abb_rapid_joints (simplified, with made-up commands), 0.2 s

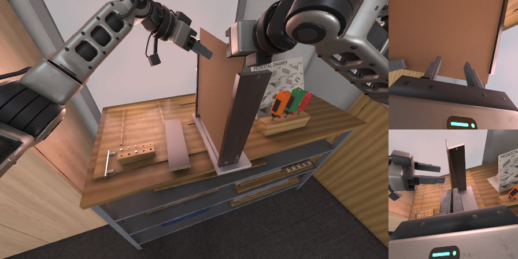R joints 82 45 -54 125 46 -87 57, 513 -145 441, 88 16 -45, 17 -98 0, 3. L joints 85 8 -52 60 -95 65 -21, 614 -81 420, 34 -77 -54, 91 41 0, 55. Torso joints 481. Base. Camera 124 -9 541, 75 -8 -66, -10 -99 0
T_ROB_R: MoveAbsJ [81.8,45.3,-53.7,124.7,45.6,-87.2,56.6], v10, fine, tool0;
T_ROB_R: g_MoveTo 2.8;
T_ROB_L: MoveAbsJ [85.2,7.6,-52.2,60.4,-95.1,64.8,-20.7], v10, fine, tool0;
T_ROB_L: g_MoveTo 54.6;
Set_torso [480.5];
Set_base [0.0,0.0,0.0];

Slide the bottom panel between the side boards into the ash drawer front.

T_ROB_R: MoveAbsJ [78.5,46.5,-54.7,126.7,42.6,-85.5,57.9], v150, fine, tool0;
T_ROB_R: g_MoveTo 0.0;
T_ROB_L: MoveAbsJ [85.2,7.7,-52.2,60.7,-95.1,64.8,-20.6], v10, fine, tool0;
